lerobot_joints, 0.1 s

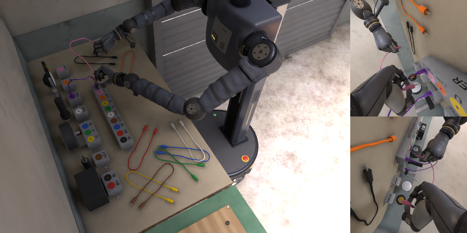R joints -5 51 -4 103 40 -13 -61, 587 -422 104, 83 -44 -36, 50 86 10, 1, tips 20 34 106, 19 56 108, 7 45 63, -10 44 56, -22 42 51. L joints 53 -1 -71 65 28 -18 -56, 653 -206 110, 90 -23 -36, 25 97 0, 1, tips 18 -34 106, 19 -56 108, 6 -45 63, -10 -43 56, -22 -41 51. Torso joints 758. Base. Camera 736 825 1214, -25 -51 -82, -90 44 0
{"right_j1.pos": -4.9, "right_j2.pos": 51.3, "right_j3.pos": -4.0, "right_j4.pos": 102.7, "right_j5.pos": 39.5, "right_j6.pos": -13.1, "right_j7.pos": -61.4, "right_grip.pos": 1, "right_thumb_x.pos": 19.7, "right_thumb_y.pos": 34.2, "right_thumb_z.pos": 106.5, "right_index_x.pos": 18.5, "right_index_y.pos": 56.1, "right_index_z.pos": 107.8, "right_middle_x.pos": 6.6, "right_middle_y.pos": 45.1, "right_middle_z.pos": 62.8, "right_ring_x.pos": -9.8, "right_ring_y.pos": 43.6, "right_ring_z.pos": 55.6, "right_little_x.pos": -22.1, "right_little_y.pos": 42.1, "right_little_z.pos": 50.8, "left_j1.pos": 53.5, "left_j2.pos": -1.3, "left_j3.pos": -70.6, "left_j4.pos": 64.9, "left_j5.pos": 28.5, "left_j6.pos": -18.1, "left_j7.pos": -55.6, "left_grip.pos": 1, "left_thumb_x.pos": 17.7, "left_thumb_y.pos": -34.3, "left_thumb_z.pos": 106.0, "left_index_x.pos": 18.6, "left_index_y.pos": -56.2, "left_index_z.pos": 107.6, "left_middle_x.pos": 6.3, "left_middle_y.pos": -44.6, "left_middle_z.pos": 62.6, "left_ring_x.pos": -10.1, "left_ring_y.pos": -43.2, "left_ring_z.pos": 55.7, "left_little_x.pos": -21.8, "left_little_y.pos": -41.4, "left_little_z.pos": 51.1, "t1.pos": 758.0, "forward.pos": 0.0, "left.pos": 0.0, "turn_left.pos": 0.0}

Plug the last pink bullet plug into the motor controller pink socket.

{"right_j1.pos": -4.9, "right_j2.pos": 51.3, "right_j3.pos": -4.0, "right_j4.pos": 102.7, "right_j5.pos": 39.6, "right_j6.pos": -13.2, "right_j7.pos": -61.4, "right_grip.pos": 0, "right_thumb_x.pos": 20.6, "right_thumb_y.pos": 43.1, "right_thumb_z.pos": 102.5, "right_index_x.pos": 19.6, "right_index_y.pos": 48.7, "right_index_z.pos": 103.7, "right_middle_x.pos": 6.6, "right_middle_y.pos": 45.1, "right_middle_z.pos": 62.9, "right_ring_x.pos": -9.9, "right_ring_y.pos": 43.7, "right_ring_z.pos": 55.4, "right_little_x.pos": -21.7, "right_little_y.pos": 42.1, "right_little_z.pos": 51.0, "left_j1.pos": 52.3, "left_j2.pos": -1.6, "left_j3.pos": -70.6, "left_j4.pos": 63.4, "left_j5.pos": 28.0, "left_j6.pos": -15.5, "left_j7.pos": -55.7, "left_grip.pos": 1, "left_thumb_x.pos": 18.8, "left_thumb_y.pos": -41.0, "left_thumb_z.pos": 102.3, "left_index_x.pos": 20.4, "left_index_y.pos": -47.4, "left_index_z.pos": 102.1, "left_middle_x.pos": 6.3, "left_middle_y.pos": -44.6, "left_middle_z.pos": 62.5, "left_ring_x.pos": -10.3, "left_ring_y.pos": -43.5, "left_ring_z.pos": 55.5, "left_little_x.pos": -21.0, "left_little_y.pos": -40.5, "left_little_z.pos": 51.9, "t1.pos": 758.0, "forward.pos": 0.0, "left.pos": 0.0, "turn_left.pos": 0.0}
